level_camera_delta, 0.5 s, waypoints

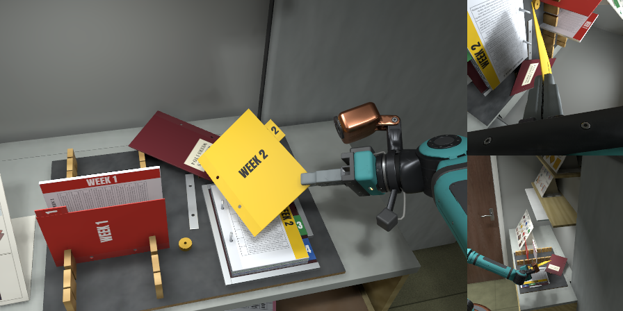R 159 595 538, -86 44 25, -51 -78 -38, 0. Base. Camera 1572, 3 71 70, 100 -5 0

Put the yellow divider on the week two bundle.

R508558437467536555500 B500500500
